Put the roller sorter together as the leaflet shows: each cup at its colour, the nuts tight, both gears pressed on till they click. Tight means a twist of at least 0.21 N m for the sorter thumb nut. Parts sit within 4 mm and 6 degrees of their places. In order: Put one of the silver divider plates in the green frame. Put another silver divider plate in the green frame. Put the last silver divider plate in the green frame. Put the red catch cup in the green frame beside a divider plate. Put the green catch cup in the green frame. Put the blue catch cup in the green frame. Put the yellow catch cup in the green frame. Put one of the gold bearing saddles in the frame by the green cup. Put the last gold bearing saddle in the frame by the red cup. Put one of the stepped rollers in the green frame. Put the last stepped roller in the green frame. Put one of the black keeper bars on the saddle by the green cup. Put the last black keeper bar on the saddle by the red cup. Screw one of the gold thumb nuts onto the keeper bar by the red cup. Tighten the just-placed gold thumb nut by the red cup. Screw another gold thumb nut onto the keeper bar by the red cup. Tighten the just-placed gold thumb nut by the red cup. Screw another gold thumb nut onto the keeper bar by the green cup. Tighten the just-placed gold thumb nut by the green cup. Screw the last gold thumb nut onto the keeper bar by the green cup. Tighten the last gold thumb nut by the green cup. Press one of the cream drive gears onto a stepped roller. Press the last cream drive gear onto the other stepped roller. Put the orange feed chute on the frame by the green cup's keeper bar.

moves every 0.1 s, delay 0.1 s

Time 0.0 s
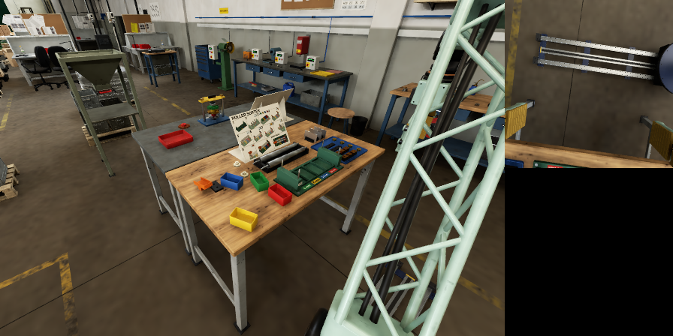C534 R656604439500600500423500436176e592477349 E460534

hold
B500498500
B500494500
B500489500
B500483500
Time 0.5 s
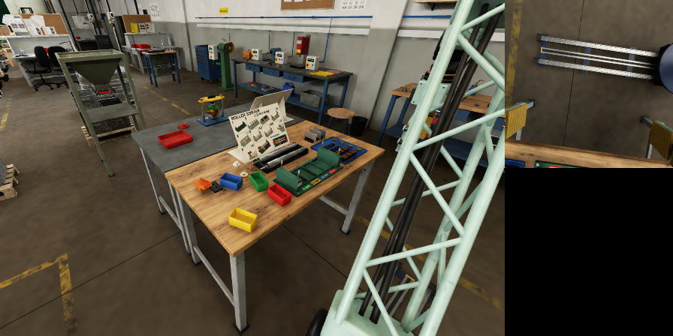C534 R656603439500600500423500436176e591477348 E460534

B500477500
B500472500
B499467500
B499462499
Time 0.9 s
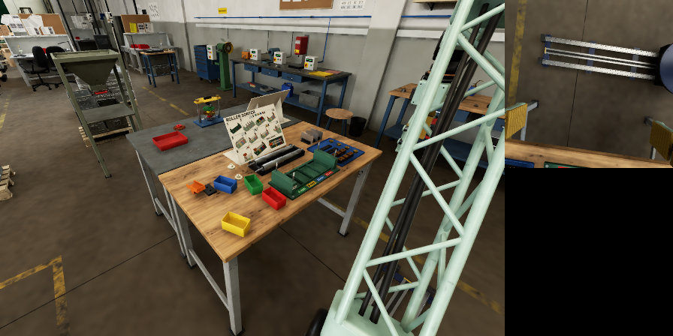C534 R656603439500600500423500436176e592477349 E460534

B500457499
B500453500
B500450500
B500446499
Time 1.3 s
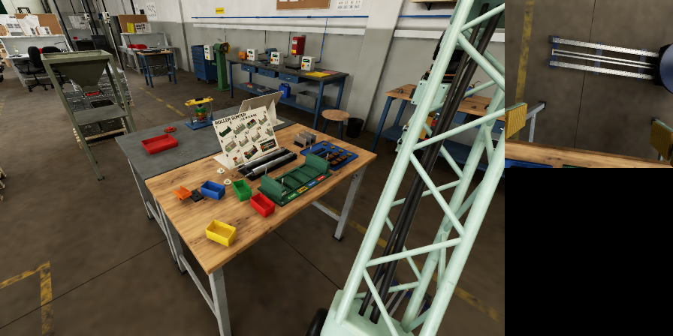C534 R656603439500600500423500436176e592477349 E460534

B499442500
B499439500
B500437499
B500435499
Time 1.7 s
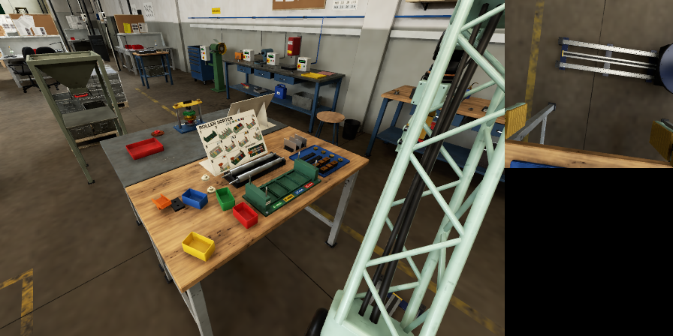C534 R656604439500600500423500436176e592477349 E460534

B500433500
B500432500
B500431500
B500431499
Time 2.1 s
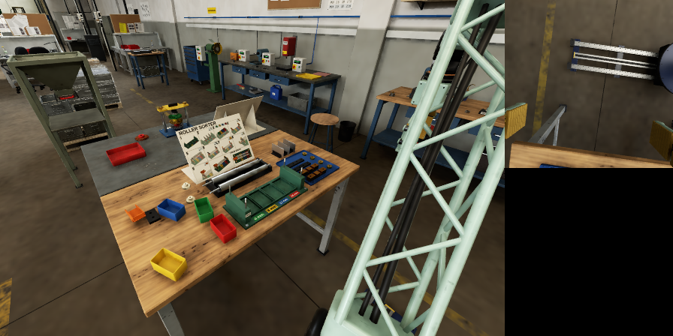C534 R656603439500600500423500436176e589477346 E460534

B499432499
B499433499
B500433500
B500435500
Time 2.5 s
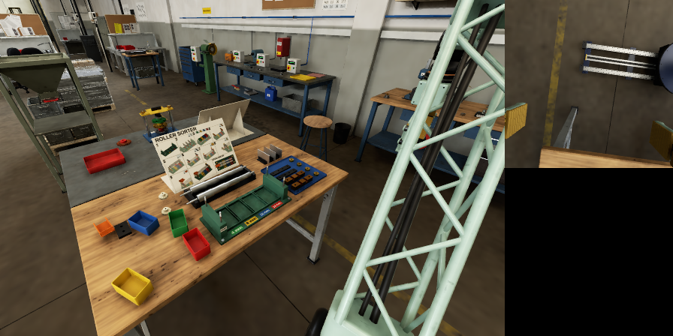C534 R656604439500600500423500436176e592477349 E460534

B500437500
B500440499
B500442499
B500446500
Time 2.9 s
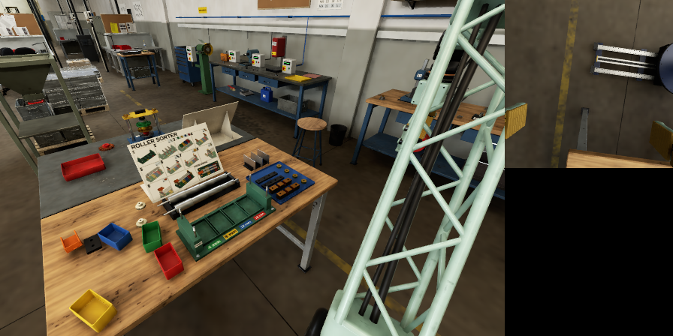C534 R656604439500600500423500436176e591477349 E460534

B500450500
B500454500
B500458499
B500463499
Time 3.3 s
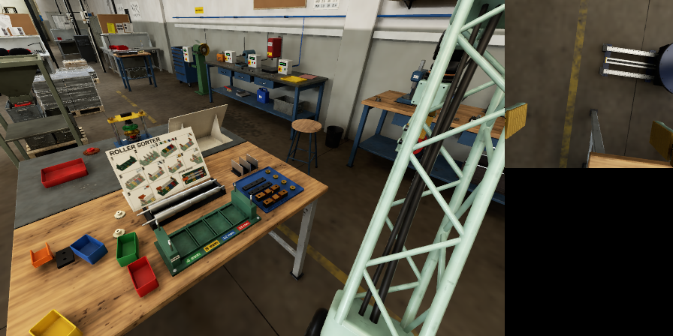C534 R656604439500600500423500436176e591477349 E460534

B500468500
B500473500
B500478500
B500484500
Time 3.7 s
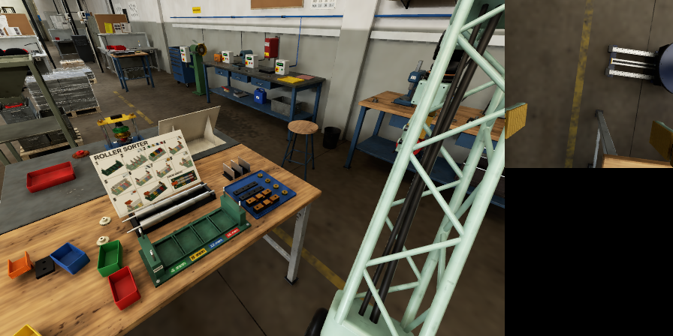C534 R656604439500600500423500436176e591477348 E460534

B500489500
hold
hold
hold
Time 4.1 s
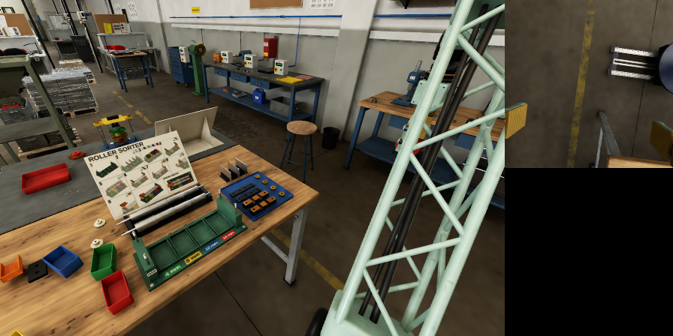C534 R656604439500600500423500436176e592477349 E460534

hold
hold
hold
E504502
E524511
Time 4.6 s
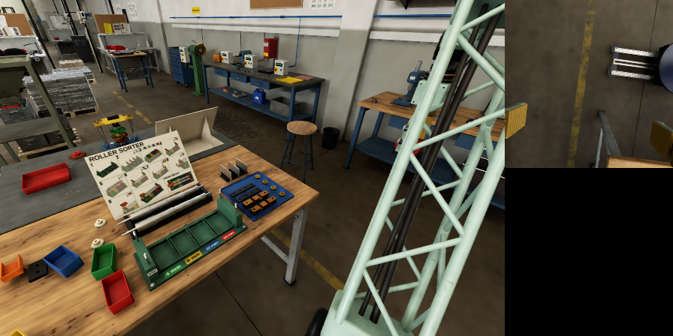C534 R656604438500600500423500436176e592477348 E460534

E553523
E579535
E587538
E572532
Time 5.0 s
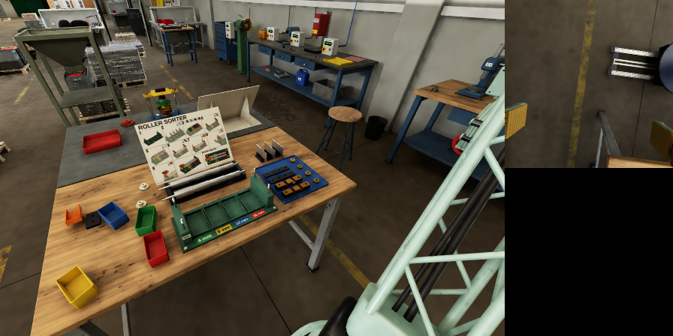C540 R700601399500600500411500455176e617474326 E473540

E544519
hold
hold
hold
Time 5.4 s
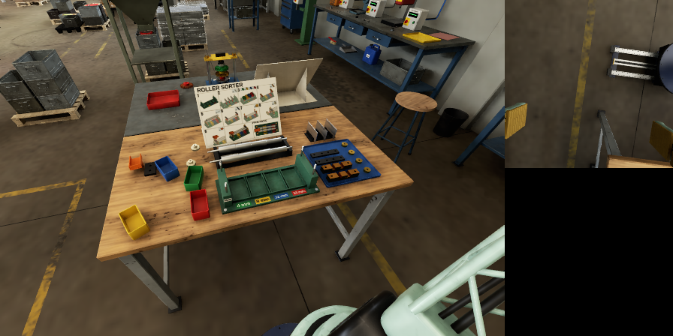C545 R731599356500600500403500474176e635472302 E485545

hold
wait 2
R496493503500500500460
R491488509500500500460
R479494519500500500460
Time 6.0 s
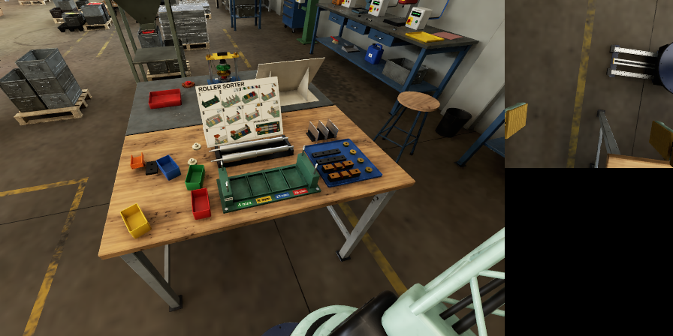C545 R730597357500600500403500474171e634472301 E485545

R469507529500500500460
R464513535500500500460
R463514535500500500460
R464514534500500501460
